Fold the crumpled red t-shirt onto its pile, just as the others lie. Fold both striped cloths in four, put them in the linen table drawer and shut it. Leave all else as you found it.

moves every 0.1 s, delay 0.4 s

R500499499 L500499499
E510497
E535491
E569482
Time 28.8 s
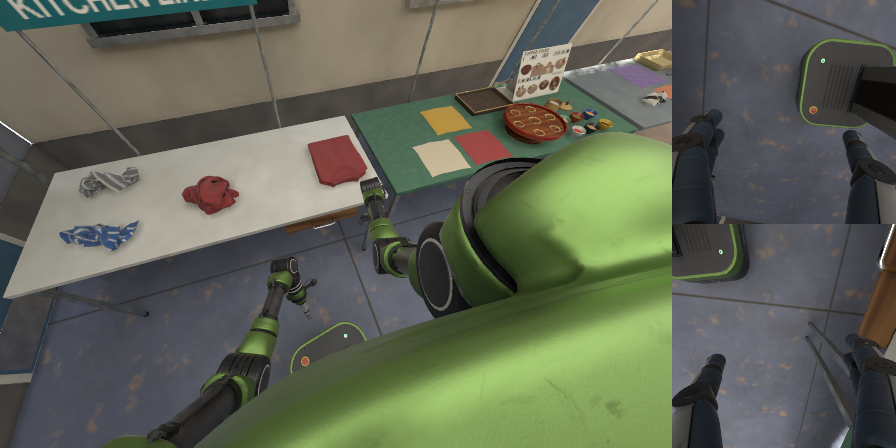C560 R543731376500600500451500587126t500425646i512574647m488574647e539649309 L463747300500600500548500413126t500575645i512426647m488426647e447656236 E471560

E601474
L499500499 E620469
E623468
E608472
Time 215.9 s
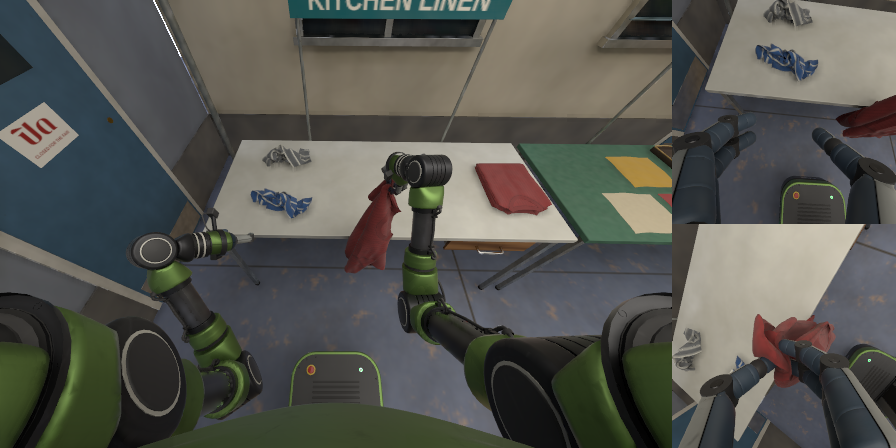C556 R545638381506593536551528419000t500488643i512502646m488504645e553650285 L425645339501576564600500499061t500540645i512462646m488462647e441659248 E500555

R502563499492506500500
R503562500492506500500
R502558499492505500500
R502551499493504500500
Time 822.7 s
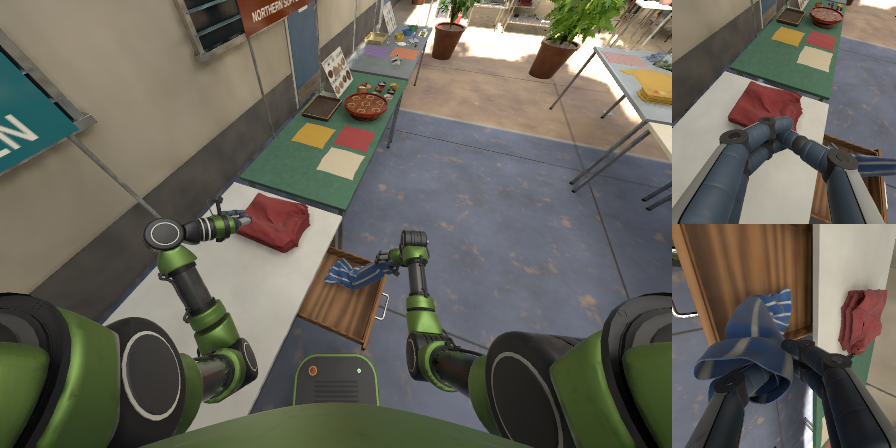C556 R547722353444580522426440529000t500496645i512506647m488506647e556658260 L424645357508564576599500489000t500501640i512500644m488500644e437659255 E500555

Lt500500501i500501500m500501500
R501500499 Lt500487494i500511494m500511495
Lt500476486i500520488m500520489
Lt500475483i500521487m500521487
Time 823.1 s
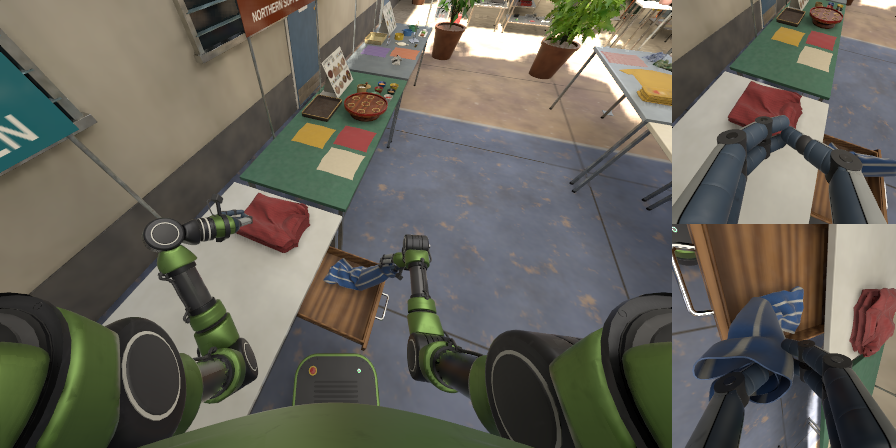C556 R551727351446582521424442530000t500496645i512506647m488506647e557658260 L424645357508564576599500489000t500507642i512496646m488496646e437659255 E500555

Lt500484490i500514492m500514491
Lt500492496i500508496m500508496
Lt500498499i500503499m500503499
Lt500504502i500498501m500498501
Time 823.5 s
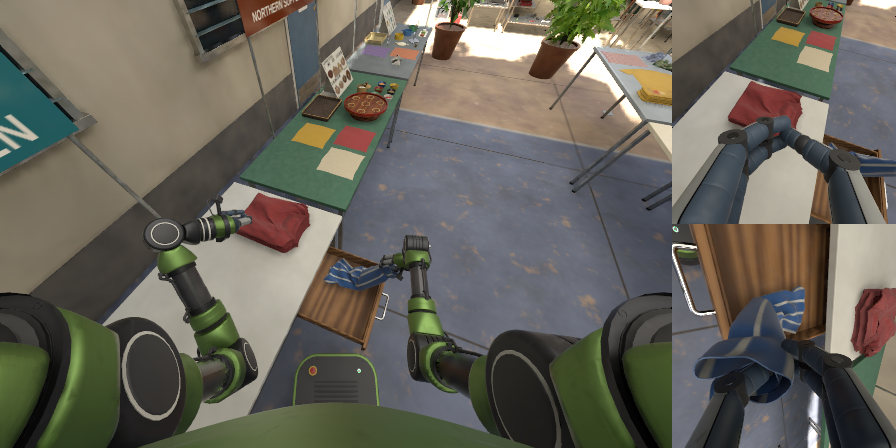C556 R552727351446582521424442530000t500496645i512506647m488506647e557658260 L424645357508564576599500489000t500503641i512499645m488500645e437659255 E500555

R501500499500500499500 Lt500508503i500495502m500495502
R502502498 Li500496502
R504506497499500498500
R507510496498500497500
R511514495498500495500 Lt500495498i500504498m500504498
R514517494497500494500 Lt500482491i500514492m500514492
R515519493497500493500 Lt500473483i500522486m500522486
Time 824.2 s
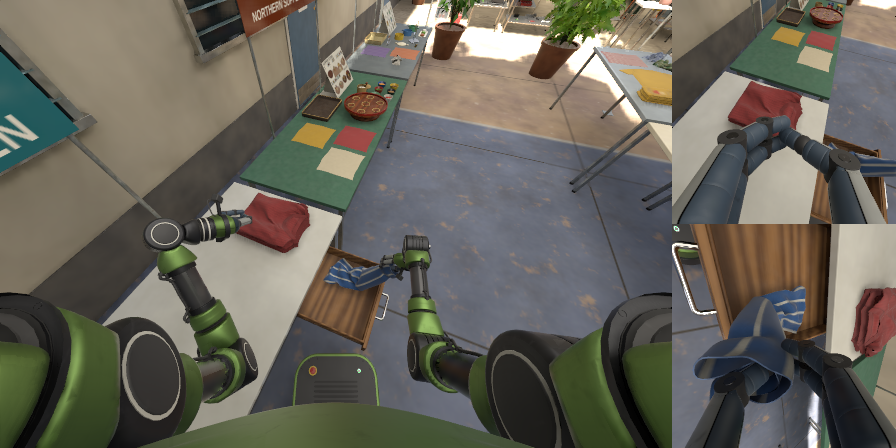C556 R552728351447582521423443530000t500496645i512506647m488506647e557658260 L424645357508564576599500489000t500504641i512497646m488498646e437659255 E500555

R515520493497500492500 Lt500479487i500518489m500518489
R515519493498500492500 Lt500489493i500512494m500512494
R514517493498500493500 Lt500495497i500506497m500506497
R512514494498500494500 Lt500501500i500502500m500502500
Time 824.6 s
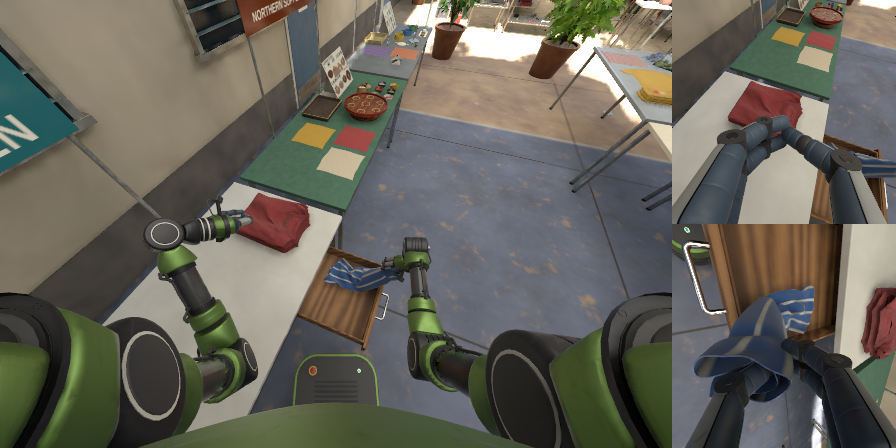C556 R555732350450585519421447531000t500496645i512506647m488506647e557658260 L424645357508564576599500489000t500504641i512498645m488498645e437659255 E500555

R509510496 Lt500506503i500497502m500497502
R506507497499501497500 Lt500508504i500495503m500495503
Lt500507503i500496502m500496502
hold
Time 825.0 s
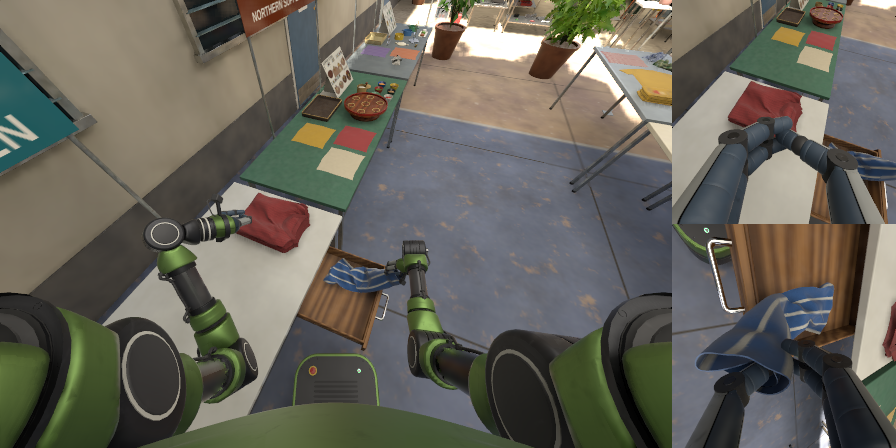C556 R560738348457589517417454532000t500496645i512506647m488506647e557658261 L424645357508564576599500489000t500500639i512500644m488500644e437659255 E500555

Lt500502501i500499500
Lt500488494i500510495m500510495
Lt500477487i500520489m500519489
Lt500475484i500522487m500521487
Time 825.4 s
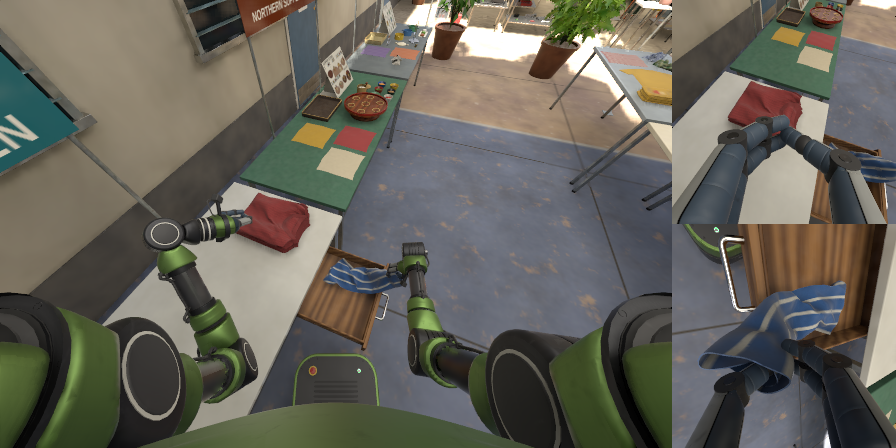C556 R562741347461591515416458533000t500496645i512506647m488506647e557658262 L424645357508564576599500489000t500506642i512496647m488496646e437659255 E500555

Lt500484491i500514492m500514492
R500499498 Lt500492496i500508496m500508496
R501499497 Lt500498499i500503498m500503499 B502501500
R502499495 Lt500504502i500498501m500498501 B504502499
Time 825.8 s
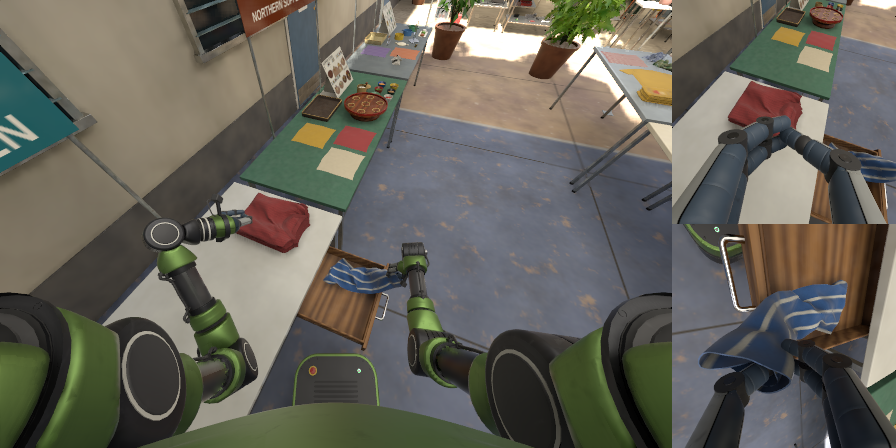C556 R562741347461591516416458533000t500496645i512506647m488506647e557658262 L424645357508564576599500489000t500503640i512499645m488499645e437659255 E500555

R502500493500499500500 Lt500508503i500495502m500495502 B506503499
R503500491 Lm500496502 B508504499
R504500488 B510505499
R505499485 B512505498
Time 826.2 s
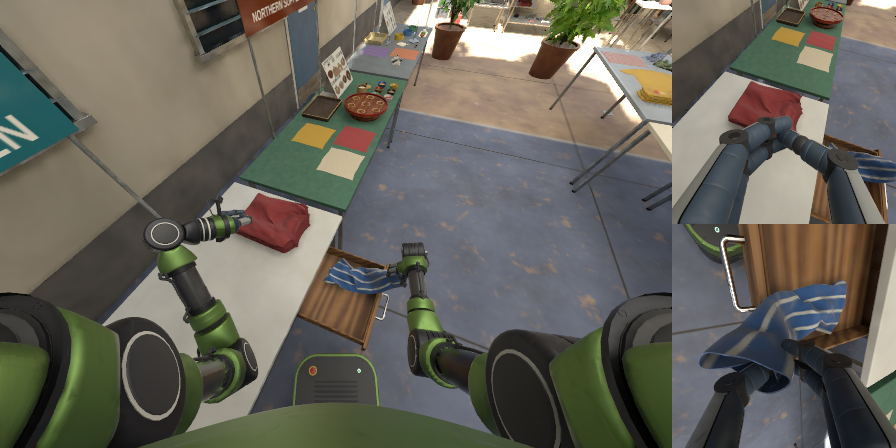C555 R562741347461591516416458533000t500496645i512506647m488506647e557658262 L424645357508564577599500489000t500501640i512500645m488499645e437659255 E500555

R506499484 Lt500495498i500505498m500505498 B513506498
R506499483 Lt500482491i500515492m500515492 B513506499
R507500481 Lt500473483i500522486m500523486 B513506499
R507499481 Lt500479487i500518489m500518489 B514507498
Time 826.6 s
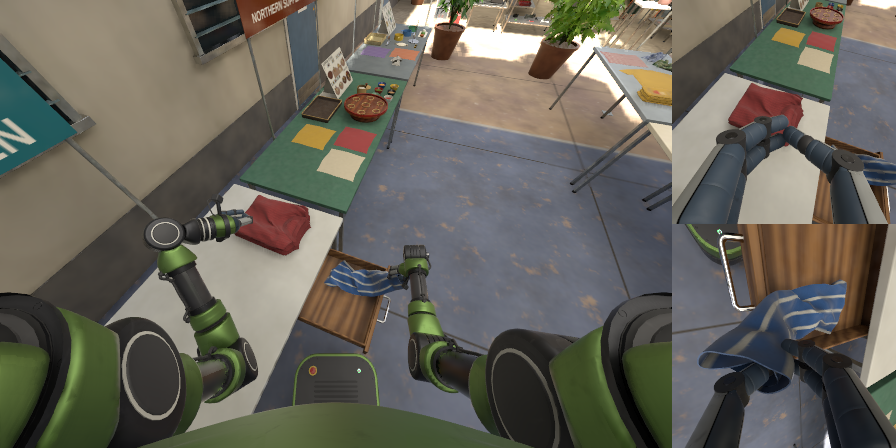C556 R563741344461591515415458533000t500496645i512506647m488506647e557658259 L424645357508564576599500489000t500508642i512496646m488495647e437659254 E500555

R507500480500499500500 Lt500488493i500511494m500511494 B515507498
R507499482 Lt500495497i500506497m500506497 B514507498
R507500482 Lt500501501i500501500m500501500 B514506498
R507499482 Lt500506503i500497502m500497502 B513506498
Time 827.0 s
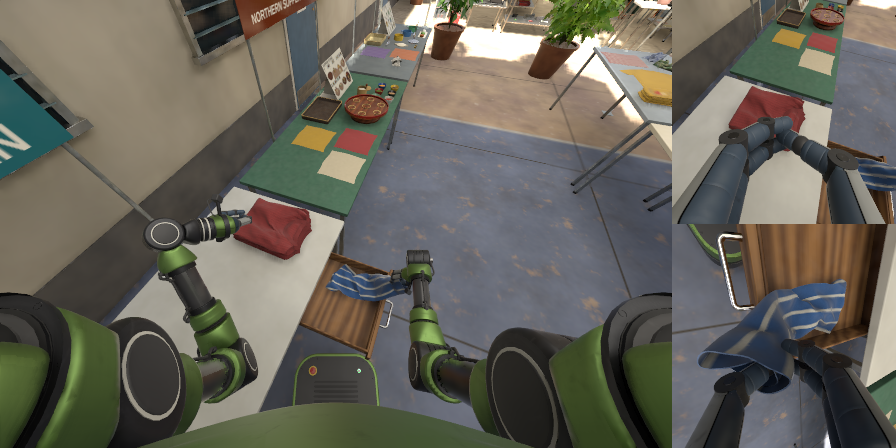C556 R565741338461591515415458533000t500496645i512506647m488506647e557659254 L424645357508564576599500489000t500500639i512501643m488501644e438659254 E500555

R506500483 Lt500508503i500496502m500495502 B512506498
R506500484 Li500496502 B510505499
R505499487 B509504499
R504499489 B507503499
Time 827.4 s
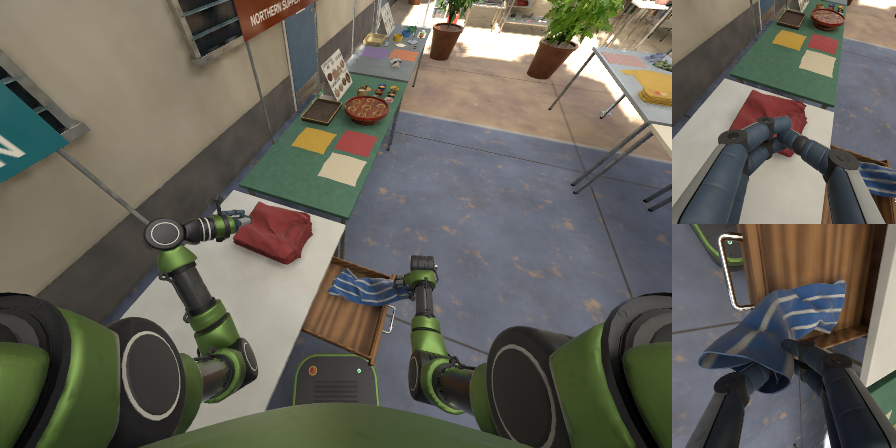C556 R568741333461591515415458532000t500496645i512506647m488506647e556659249 L424645357508564576599500489000t500502640i512499645m488499645e438659254 E500555

R503499492 Lt500488495i500510495m500510495 B505502499
R502500494 Lt500477487i500519489m500519489 B503501500
Lt500475484i500521487m500521487
R501500497 Lt500484490i500514492m500514492
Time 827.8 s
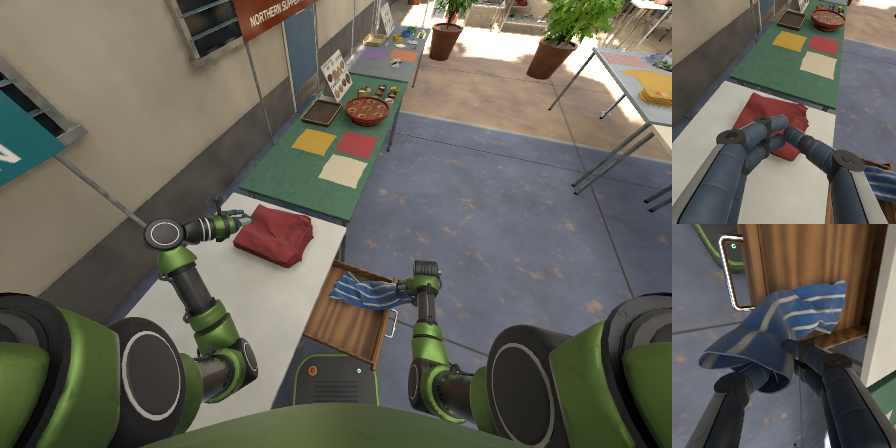C556 R569741328461591515415458532000t500496645i512506647m488506647e555660245 L424645357508564576599500489000t500509642i512495647m488495646e438659254 E500555

Lt500492496i500508496m500508496
Lt500499499i500503499m500503499
Lt500504502i500498501m500498501
Lt500508504i500495503m500495503
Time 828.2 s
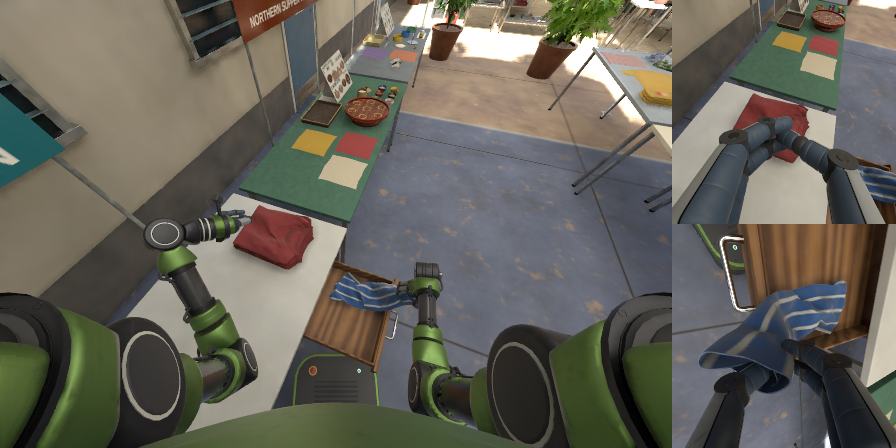C556 R570741327461591515415458532000t500496645i512506647m488506647e555660244 L424645357508564576599500489000t500500639i512501644m488501643e437659255 E500555

Lt500507503
hold
hold
Lt500493497i500506497m500506497
Lt500481490i500516491m500516491
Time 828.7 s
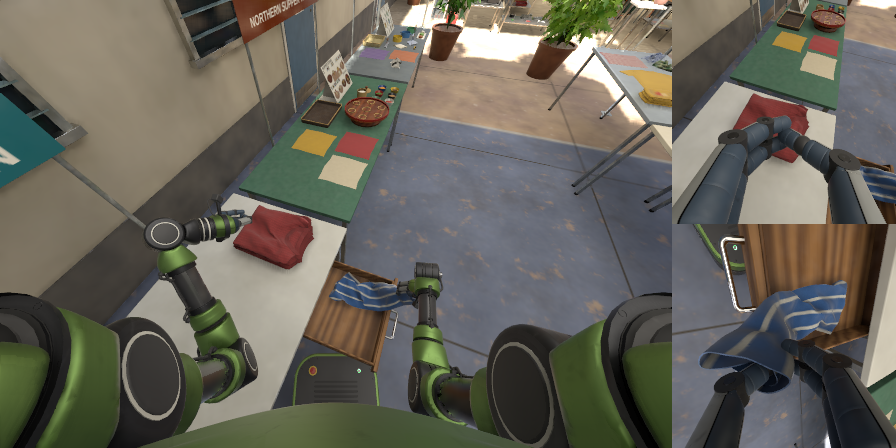C556 R570741327461591515415458532000t500496645i512506647m488506647e555660244 L424645357508564576599500489000t500503640i512498645m488498645e437659255 E500555

Lt500473483i500523486m500523486
Lt500480488i500517490m500517490
Lt500489494i500511494m500511494
R500499499 L500500499t500496498i500505497m500505497
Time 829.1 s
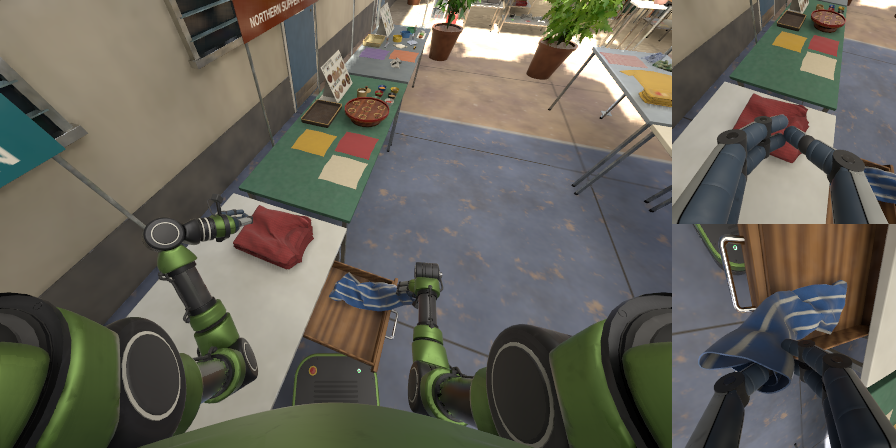C556 R570741327461591515415458532000t500496645i512506647m488506647e555660244 L424645357508564576599500489000t500507642i512497647m488496646e437659255 E500555

Re500503500 L500502499t500501501i500501500m500501500e500503500
Re500506499 L500506499t500507503i500496502m500496502e500506500
R500499499e499511498 L500509498t500508503i500495502m500495502e500511500
Re499514497 L500513498e500514501
Re499518497 L500516498e500517501
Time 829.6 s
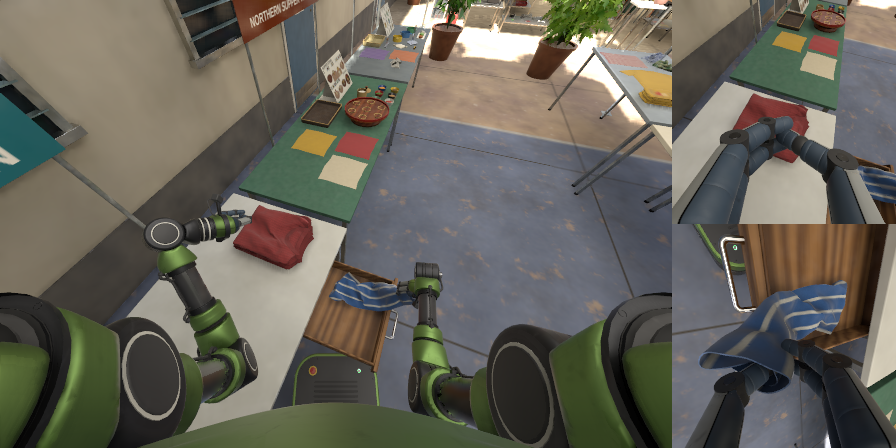C556 R570741327461591515415458532000t500496645i512506647m488506647e555660244 L424645357508564576599500489000t500500639i512500644m488500644e437659255 E500555

Re499520496 L500519499t500501501i500499500m500500501e500520501
Re499523497 L500522499t500487494i500511495m500511495e500523501
Re499525497 L500524499t500476486i500520489m500520489e500525501
Re499527497 L501526499t500476484i500521487m500521487e500527501
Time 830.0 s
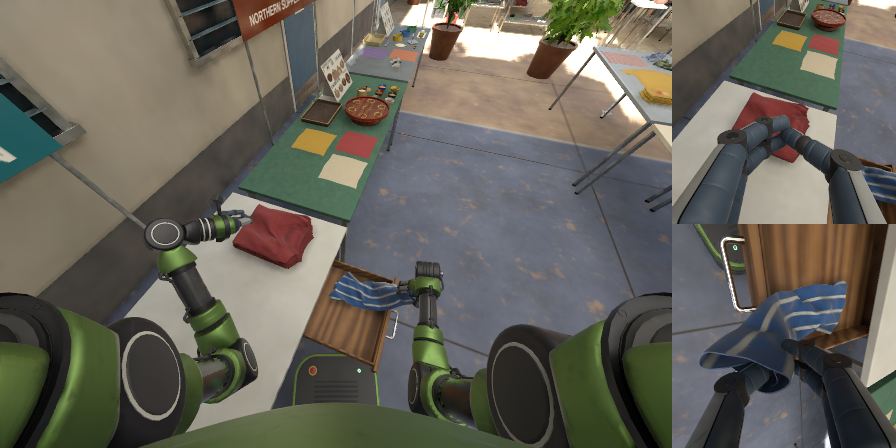C556 R570738327461591515415458532000t500496645i512506647m488506647e554660243 L424645357508564576599500489000t500506641i512496646m488496646e437659255 E500555

Re499528498 L501527499t500485491i500514492m500514492e500528500
R500499499e500528498 L501528499t500493496i500508496m500508496e500528500
Re500528499 L500529499t500499500i500503499m500503499e500528500
Re500528500 L500529499t500504502i500498501m500498501e500528500
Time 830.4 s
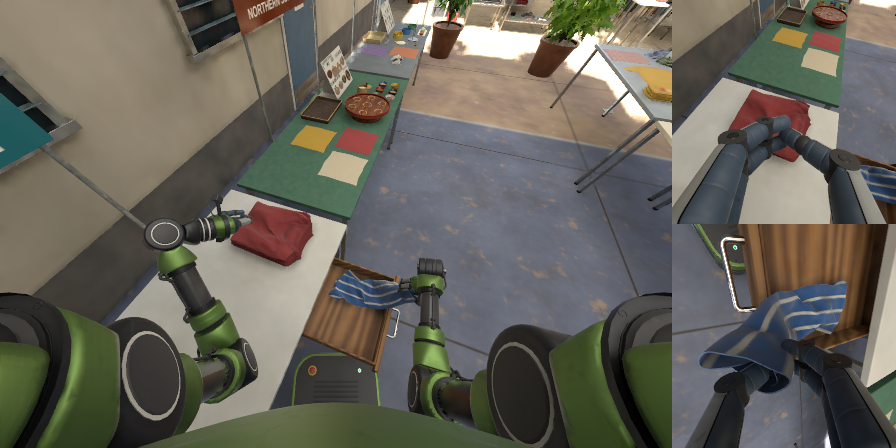C556 R570732327461591515415458532000t500496645i512506647m488506647e554660242 L424645357508564576599500489000t500502640i512499645m488499645e437659255 E500555

Re500528501 L500529499t500508504i500495503m500495503e500528500
Re500528501 L500527499t500507503e500528500
Re501528502 L500526498e499528501
Re501527503 L500523498m500498500e499527502
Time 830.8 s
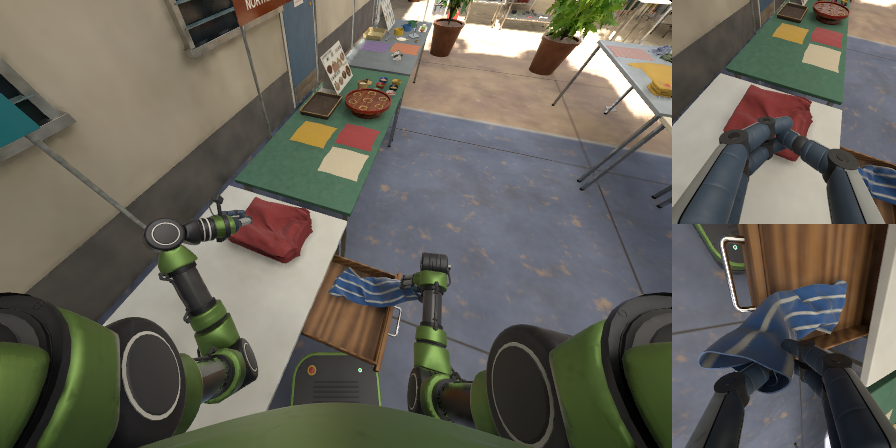C556 R570723327461591515415458532000t500496645i512506647m488506647e554660241 L424646357508564576599500489000t500501639i512500644m488500644e437659255 E500555

Re501525503 L500521499t500494497i500506497m500506497e499524502
R500500499e501520503 L500518499t500481490i500515491m500516491e499520502
Re501516503 L500515499t500473483i500523486m500523486e500516501
L500511499t500480488i500517490m500517490e500512500
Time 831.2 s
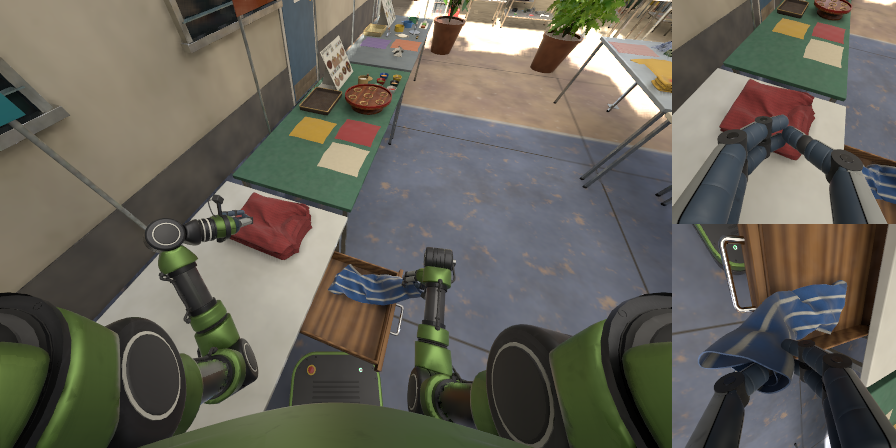C556 R570714327461591515415458532000t500496645i512506647m488506647e554660241 L424646357508564576599500489000t500508642i512496647m488496647e437659255 E500555

L500508499t500489494i500511494m500511494e500508500
Lt500496497i500506497m500505497
Lt500501501i500501500m500501500
Lt500507503i500496502m500496502
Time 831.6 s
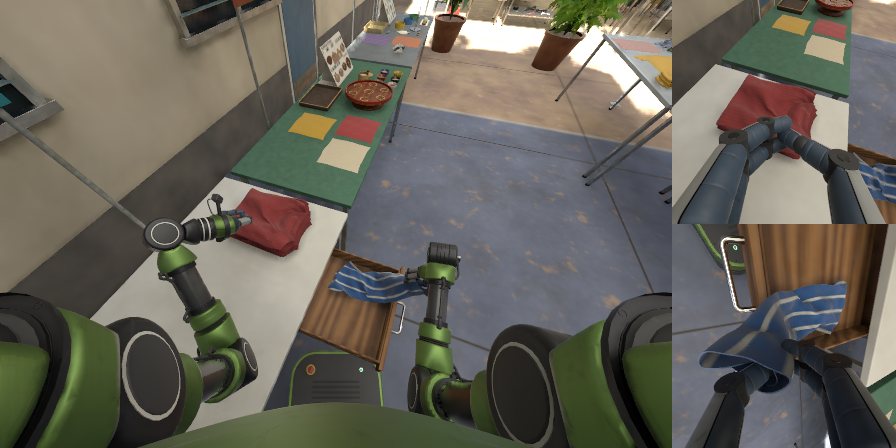C556 R570707327461591515415458532000t500496645i512506647m488506647e554660241 L424645357508564576599500489000t500500639i512500644m488501644e437659255 E500555

Lt500507503i500495502m500495502
Lt500507503
hold
hold
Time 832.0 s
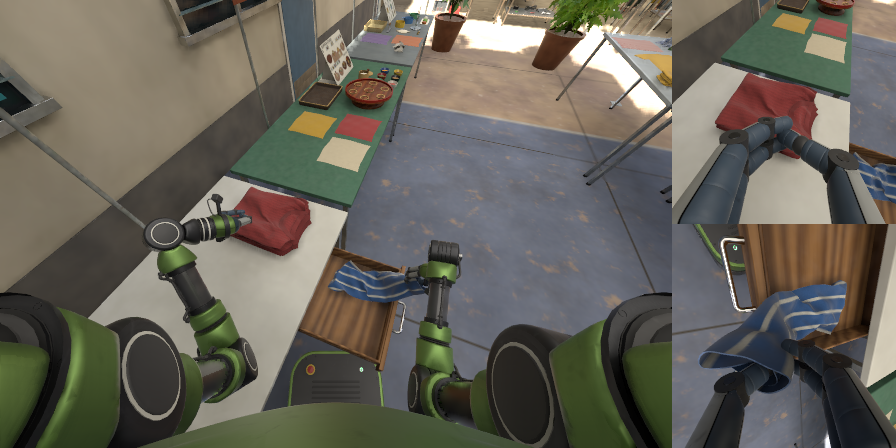C556 R570705327461591515415458532000t500496645i512506647m488506647e554660242 L424645357508564576599500489000t500502640i512499645m488499645e437659255 E500555

R497500500500500499500 Lt500488494i500509495m500510495
R493500502500500498500 Lt500477486i500519489m500519489
R486500504501501495500 Lt500474483i500522487m500522487
R479500507502501493500 Lt500483490i500515492m500515492
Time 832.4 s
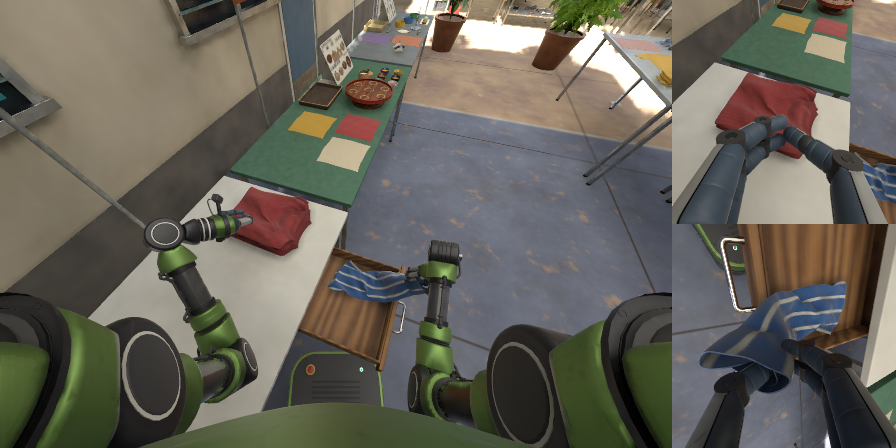C556 R570705327461591515415458532000t500496645i512506647m488506647e554660242 L424645357508564576599500489000t500509643i512495646m488495646e437659255 E500555

R473500509502502491500 Lt500491496i500509496m500509496
R468499511502502490500 Lt500498499i500504499m500504499
R465499512502502489500 Lt500503501i500499501m500499501
R463500512502502489500 Lt500508503i500495502m500495502
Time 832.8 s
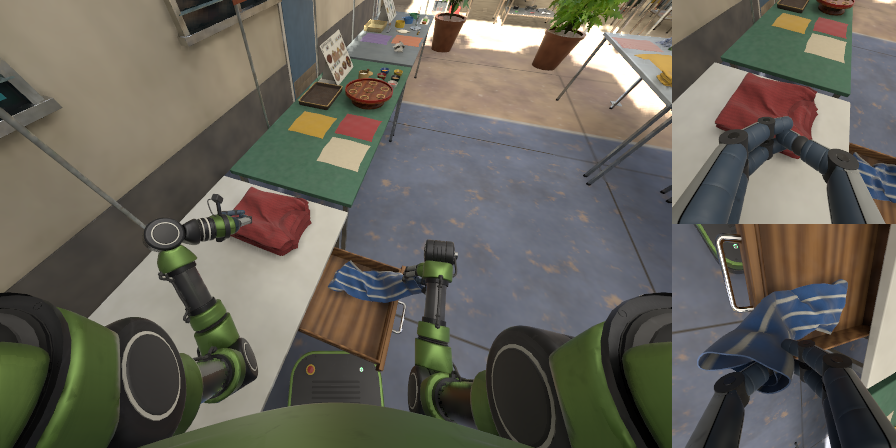C556 R567705328463592515414460532000t500496645i512506647m488506647e554660242 L424645357508564576599500489000t500500638i512501643m488501643e437659255 E500555

R463502512502501489500 Li500495502m500495502
R464505512501501490500 Lt500506503
R465509512499501490500
R467512512498501491500 Lt500497499i500504498m500504498
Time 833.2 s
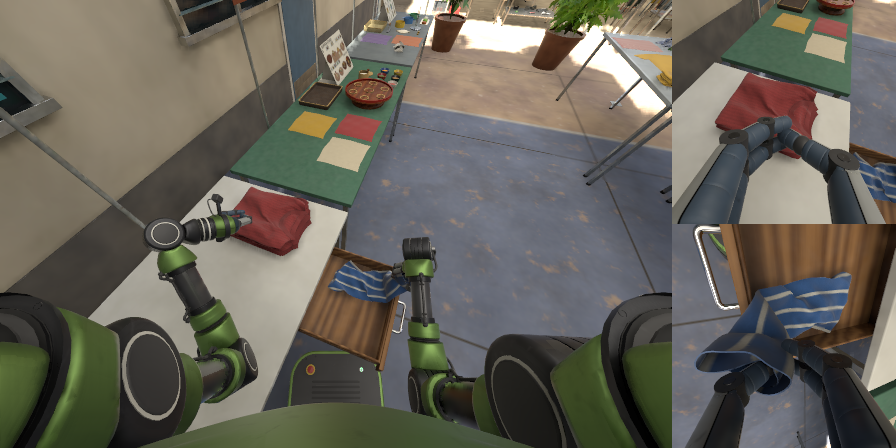C556 R557705332474595518411470533000t500496645i512506647m488506647e554660242 L424645357508564576599500489000t500502640i512499645m488499645e437659255 E500555

R468516512497500492500 Lt500484492i500514493m500514493
R469519511496500493500 Lt500474484i500522487m500522487
R469520510495499494500 Lt500478486i500519489m500519489
R470520510495500494500 Lt500487492i500512493m500512493
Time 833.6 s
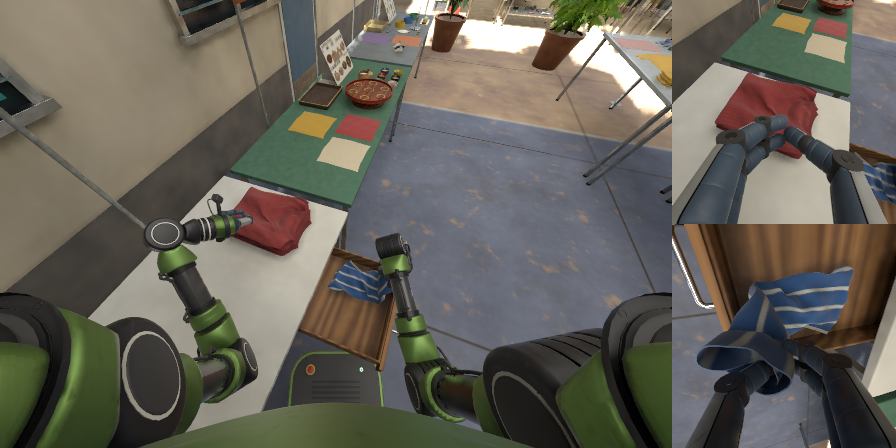C556 R546707336486597519408480534000t500496645i512506647m488506647e554660246 L424645357508564576599500489000t500508643i512495647m488495647e437659255 E500555

R471521510495500495500 Lt500494497i500506497m500506497
R473522509496500496500 Lt500499500i500502500m500502500
R476522508496499497500 Lt500505503i500497502m500497502
R479523507496499498500 Lt500507503i500496502m500496502
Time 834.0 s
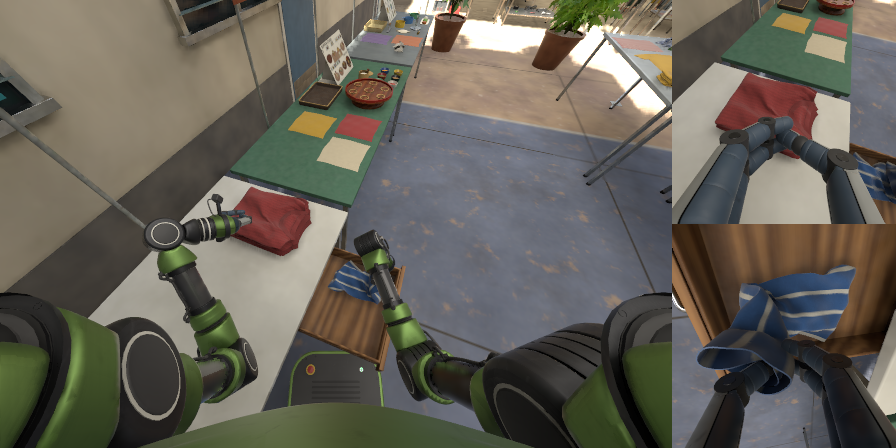C556 R537713339494599514407489535000t500496645i512506647m488506647e551659254 L424645357508564576599500489000t500500639i512501644m488501644e437659255 E500555

R482523507496500499500 Li500496501m500496501
R483523506496500499500 Lt500506502
R485523506496500500500
R485523505496500500500 Lt500496498i500504498m500504498
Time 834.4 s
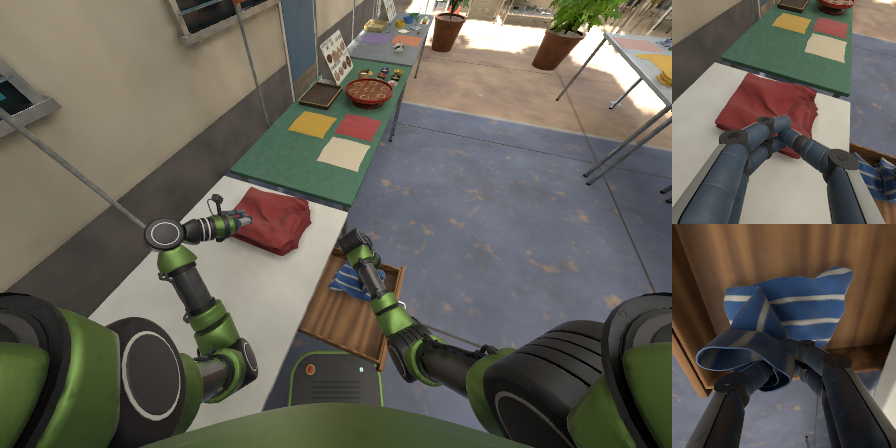C556 R528720342499600509406496535000t500496645i512506647m488506647e546657263 L424645357508564576599500489000t500503641i512498646m488498646e438659255 E500555

R486521505496500500500m500474485 Lt500483491i500514493m500514493
R487519504497500500500 Lt500474484i500522487m500522487
R490515503 Lt500478486i500519489m500519489
R494510502498500500500 Lt500488493i500512493m500512493
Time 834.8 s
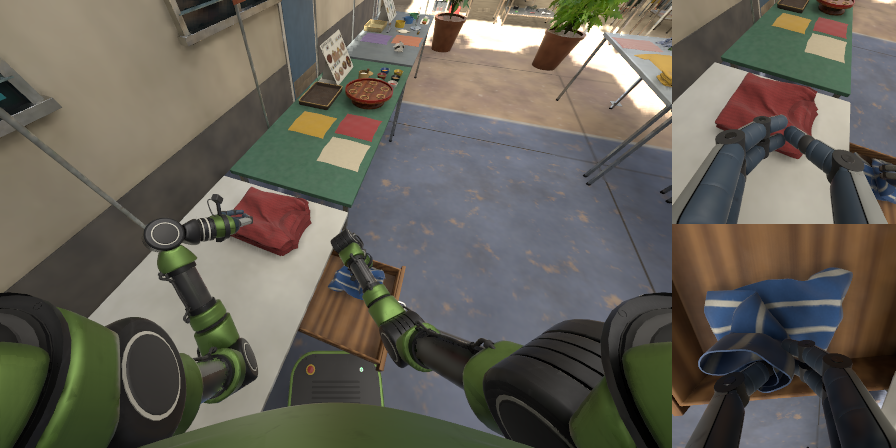C556 R523728344500600504406498535000t500496645i512506647m488506647e542655270 L424645357508564576599500489000t500509643i512495646m488495646e438659255 E500555

R497505501 Lt500494497i500507497m500507497
Lt500499500i500502499m500502499
Lt500505503i500497502m500497502
Lt500507503i500495502m500495502
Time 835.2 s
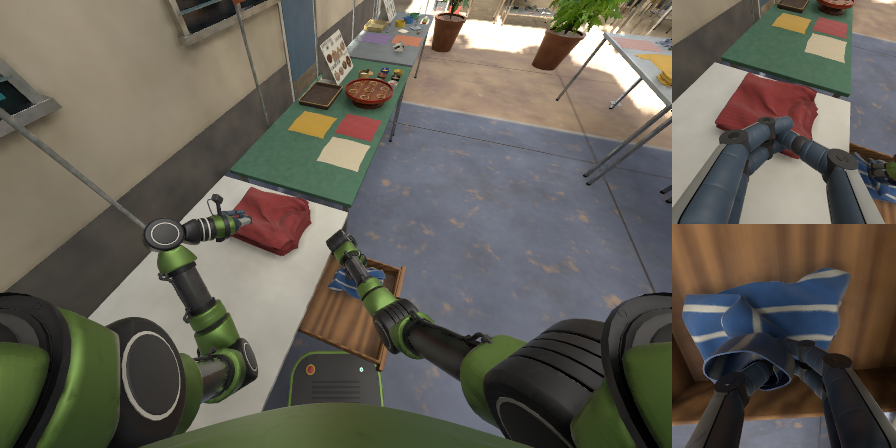C556 R519734346500600501406500535000t500496645i512506647m488506647e538652277 L424645357508564576599500489000t500500639i512501644m488501644e438659255 E500555

Lt500507503
Lt500506502
hold
R499501500501500500500 Lt500490495i500509496m500509496
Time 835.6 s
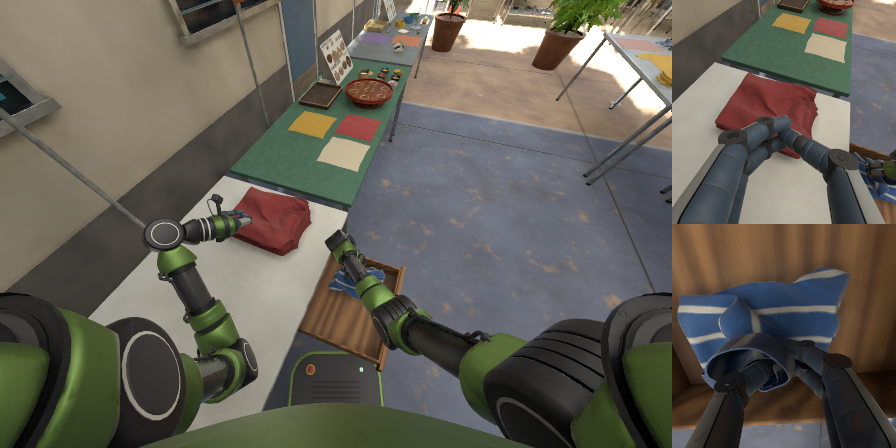C556 R518735346500600500406500535000t500496645i512506647m488506647e537651279 L424645357508564576599500489000t500503641i512498645m488498645e438659255 E500555

R497502500 Lt500478487i500519490m500519490
R494504501502500500500 Lt500474484i500522487m500522487
R491506502503500499500 Lt500483490i500515491m500515491
R488509503503500499500 Lt500491495i500509495m500509495
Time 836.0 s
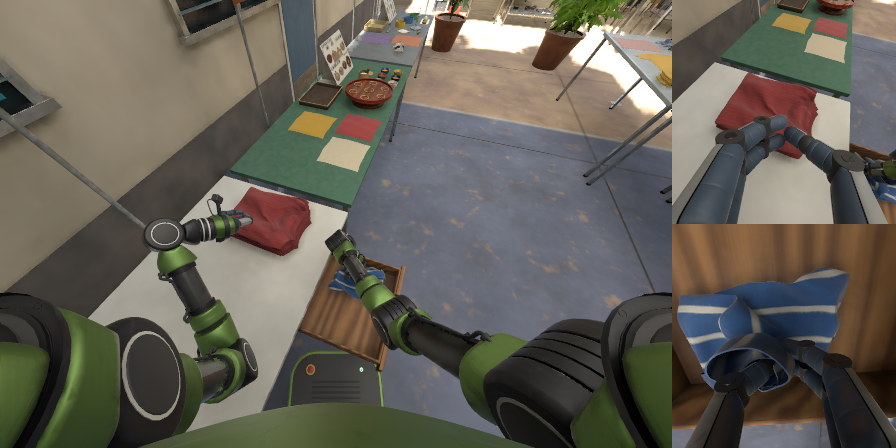C556 R518735346500600500406500535000t500496645i512506647m488506647e537651279 L424645357508564576599500489000t500508643i512495646m488495646e438659255 E500555

R485510504504500499500 Lt500497498i500504498m500504498
R484511505504500499500 Lt500503502i500499501m500499501
R483511505504500498500 Lt500508504i500495503m500495503
R484511505504500498500
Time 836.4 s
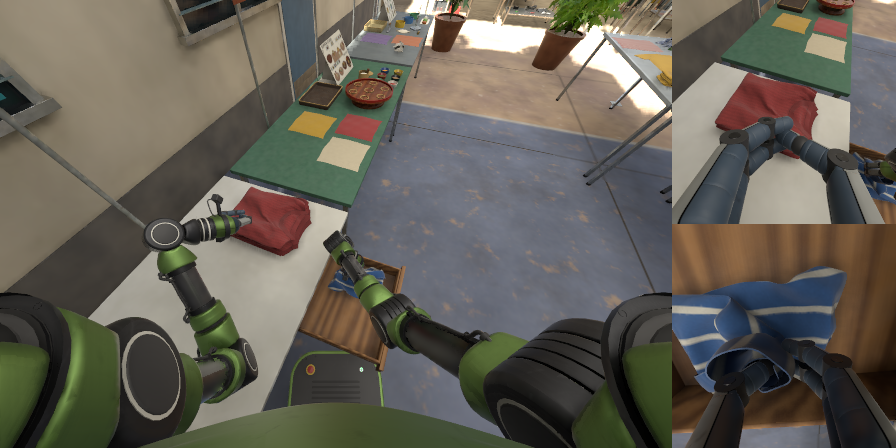C556 R516737347501600502406500535000t500496645i512506647m488506647e536650279 L424645357508564576599500489000t500500639i512501644m488501644e438659255 E500555

R486509504504500499500
R490507503
R493505501502500500500 Lt500496498i500503498m500503498
Lt500483491i500514492m500514492
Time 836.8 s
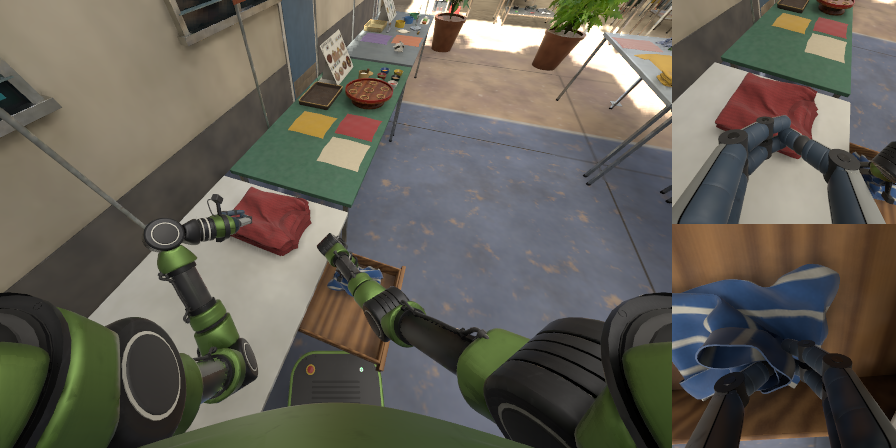C556 R511740349503600506406500535000t500496645i512506647m488506647e532648283 L424645357508564576599500489000t500503641i512498646m488498646e438659255 E500555

R499501500501500500500 Lt500474483i500522486m500522486
Lt500478486i500519489m500519489
Lt500488493i500512494m500512494
Lt500494497i500507497m500507497
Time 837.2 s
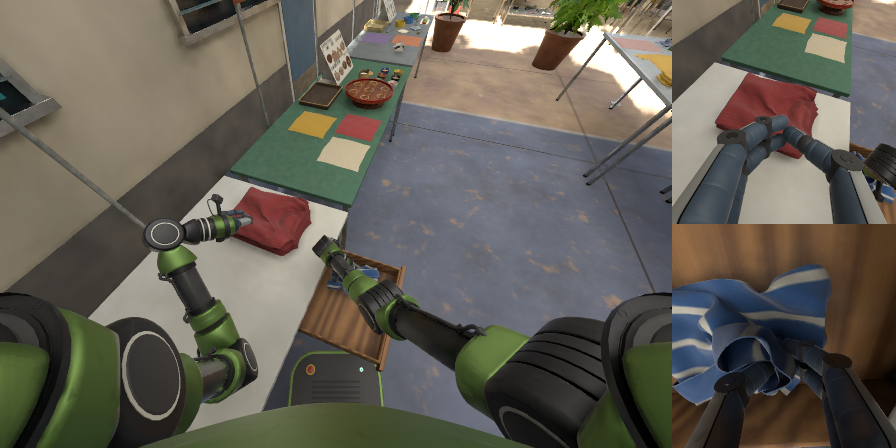C556 R508743350503600509406500535000t500496645i512506647m488506647e528645286 L424645357508564576599500489000t500506642i512497646m488497646e438659255 E500555

Lt500500501i500502499m500502499
Rt500531478 Lt500506503i500497502m500497502
R502500498t500521486i500482490m500483490 Lt500508503i500495502m500495502
R503500498t500500496i500501497m500501497
R504500498t500484500i500514499m500514500
R505499498t500481501i500516500m500516501
R505499497t500483502i500514501m500514501 Lt500489495i500509496m500509496
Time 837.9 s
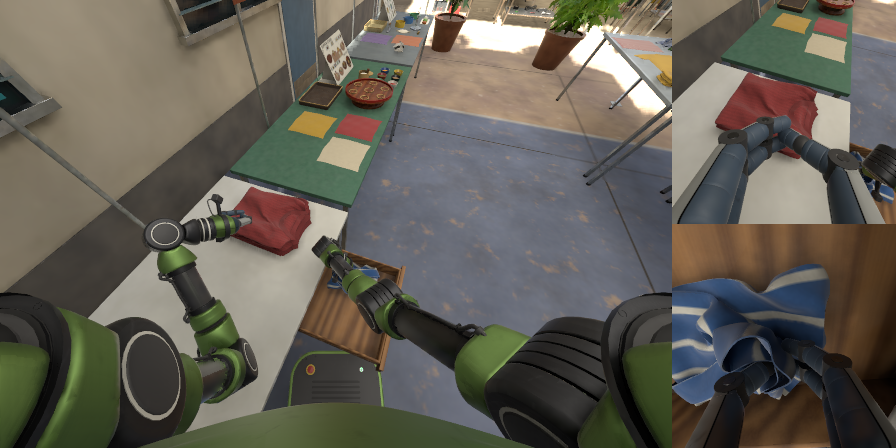C556 R507743350504599510406500535000t500496645i512506647m488506647e528644287 L424645357508564576599500489000t500503641i512498646m488498646e438659255 E500555

R505499497t500493501i500506501m500506501 Lt500478487i500519490m500519490
R504499498t500499500m500501500 Lt500474483i500522487m500522487
R504499498 Lt500483490i500515491m500515491
R504499498t500504499i500496499m500497499 Lt500491495i500509495m500509495
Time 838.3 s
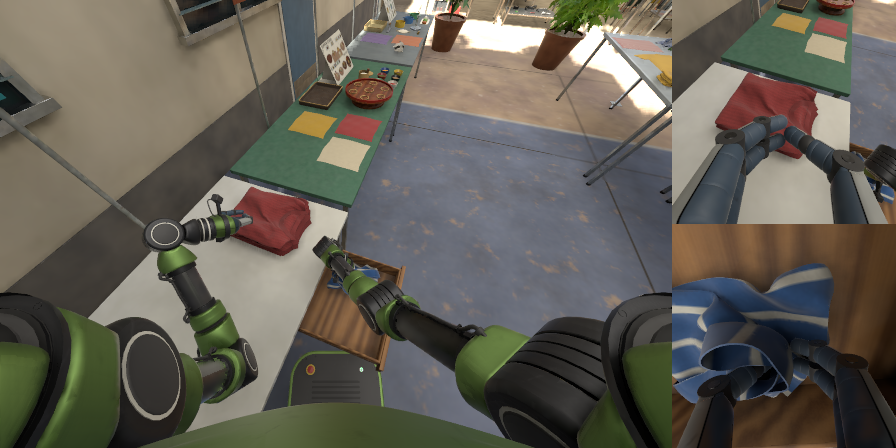C556 R508743350504599510406500535020t500481645i512518646m488518646e529645286 L424645357508564576599500489000t500508643i512495646m488495646e438659255 E500555

R505499498t500507498i500494498m500494498 Lt500497499i500504499m500504499
Rm500495499 Lt500503502i500499501m500499501
Rt500502500i500498500m500498500 Lt500508504i500495503m500495503
hold
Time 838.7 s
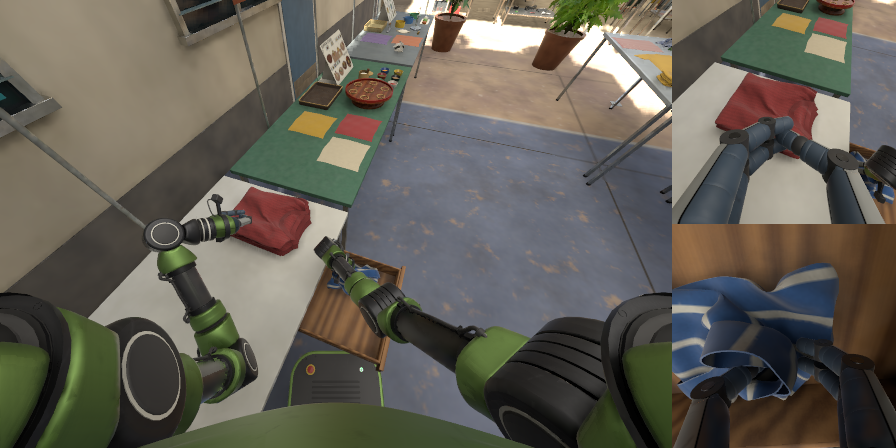C556 R509743349503599510406500535027t500478645i512522647m488521647e530646285 L424645357508564576599500489000t500500639i512501644m488501644e438659255 E500555

Rt500499501 Li500496501m500496501
Rt500499501 Lt500505502
Lt500497498i500503498m500503498
Lt500484491i500514493m500514493
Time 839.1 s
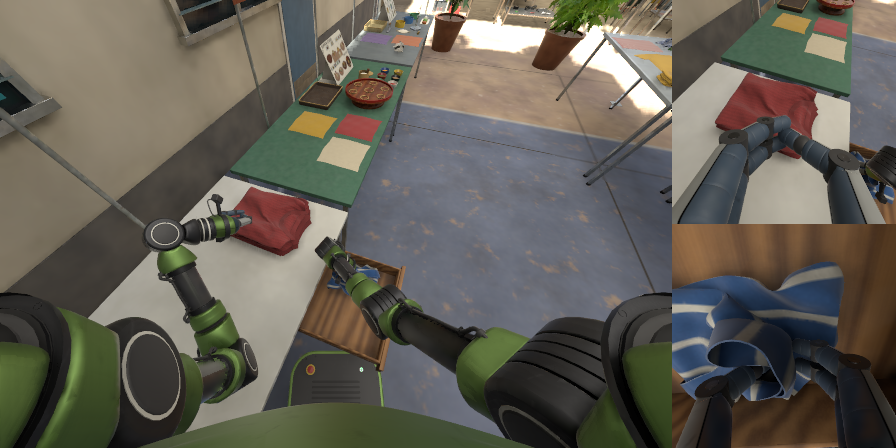C556 R510743349504599510406500535017t500483644i512517645m488517646e530647284 L424645357508564576599500489000t500503641i512498646m488498646e438659255 E500555

Lt500474484i500522487m500522487
Lt500479487i500519489m500519489
Rt500499500 Lt500488493i500512493m500512493
Lt500494497i500507497m500507497
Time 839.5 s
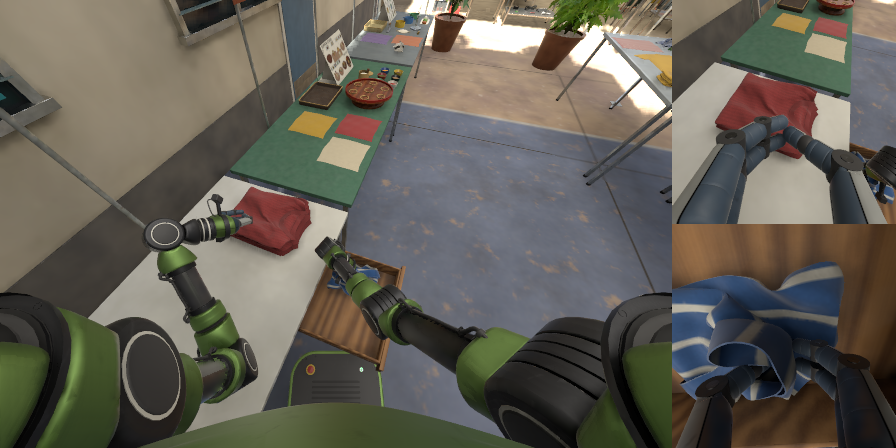C556 R510743349504599510406500535018t500482645i512517646m488517646e530647284 L424645357508564576599500489000t500506642i512497646m488497646e438659255 E500555

R501498499 Lt500500501i500502499m500502499
R500495499i500501501m500501501 Lt500505503i500497502m500497502
R500490499 Lt500508503i500495502m500495502
R500486499
R500481499
R500478499 Lt500503501
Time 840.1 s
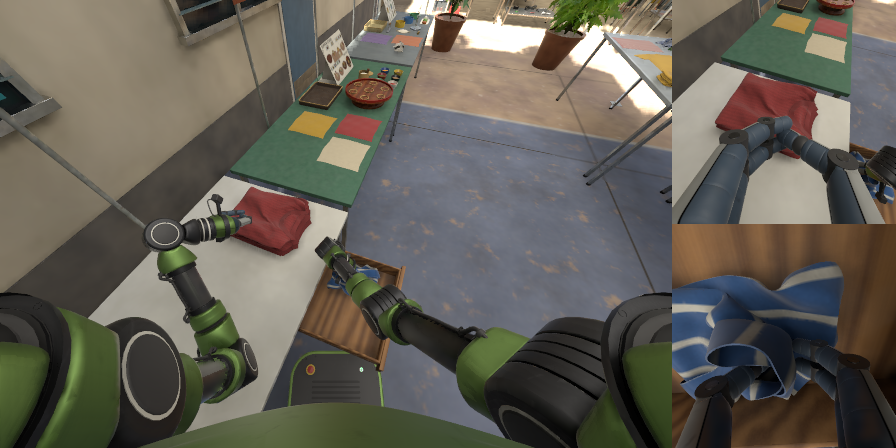C556 R510743349504599510406500535019t500481645i512517646m488517646e531647284 L424645357508564576599500489000t500501640i512500645m488500645e438659255 E500555

R501474498t500497501i500503500m500503500 Lt500489495i500509496m500509496
R503471497501500501500 Lt500478488i500519490m500519490
R508467493503500503500 Lt500474483i500522486m500522486
R514462488505500505500t500499500 Lt500483490i500515491m500515491
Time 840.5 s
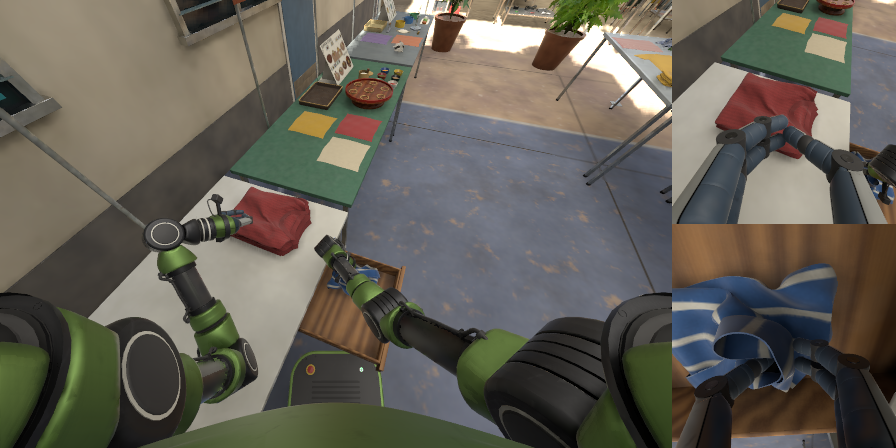C556 R510739349503599510406500535020t500481645i512518647m488518647e532648282 L424645357508564576599500489000t500508642i512495647m488495647e438659255 E500555

R522458481507501507500 Lt500491495i500509495m500509495
R530457475509501508500 Lt500497499i500504499m500504499
R538462470510501508500 Lt500503501i500499501m500499501
R544469466510501508500 Lt500508504i500495503m500495503
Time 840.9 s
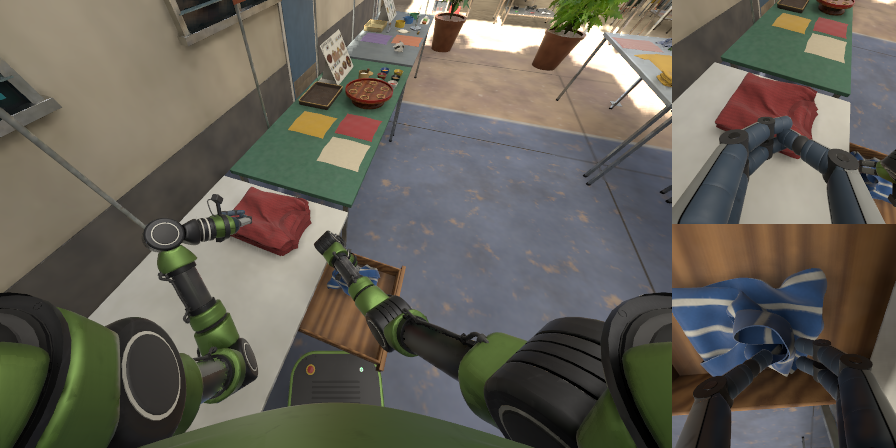C556 R511731349502599511406498535025t500478646i512520647m488521647e535651277 L424645357508564576599500489000t500500639i512501644m488501644e438659254 E500555

R549478462510501507500 Lt500507503
R552486460510502506500 L501499499
R554490458509502506500
R555492458509502506500 Lt500496499i500504498m500504498
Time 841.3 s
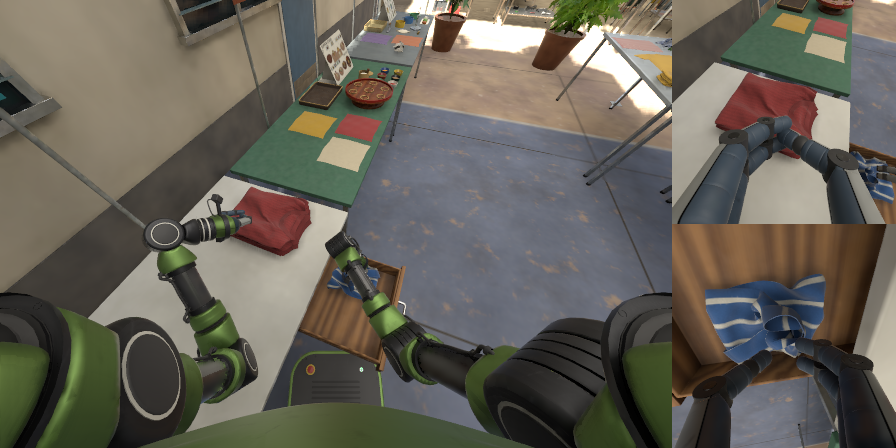C556 R518718343495598520407488535026t500478646i512521647m488521647e545657261 L424645357508564576599500489000t500502640i512499645m488499645e438659255 E500555

R555493457509502506500 Lt500484491i500514492m500514492
R554493458509502506500 Lt500474483i500522486m500522486
R549494460509502505500 Lt500478486i500519488m500519488
R543494465508501504500 Lt500488493i500512493m500512493
